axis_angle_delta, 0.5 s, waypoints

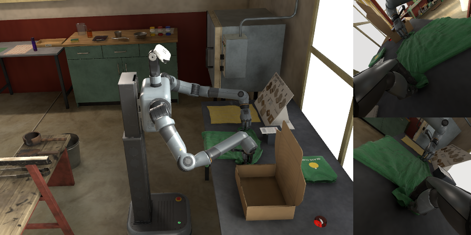R 560 -198 19, 2 3 -100, 26 97 3, 0, tips 16 41 124, 24 56 125, 6 56 126, -13 48 121. L 627 193 17, 1 -3 -100, -7 100 -3, 0, tips 16 -38 124, 24 -52 125, 6 -55 123, -13 -48 121. Base. Camera 169 -1769 1210, 0 88 -48, 100 -2 -4

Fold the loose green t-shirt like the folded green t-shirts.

right position: 0.1 0.2 1.1; rotation: -0.92 0.40 -0.03 1.8; thumb: 0.6 3.4 -1.8; index: -0.2 -2.0 -0.9; middle: 0.0 -1.4 -0.6; ring: 0.0 0.0 0.0
left position: 0.0 0.0 0.5; rotation: 0.75 0.66 0.03 0.4; thumb: 0.5 -3.5 -1.7; index: -0.2 2.4 -1.1; middle: 0.0 0.7 -0.3; ring: 0.0 0.1 0.0
base: 0.0 0.0 0.0
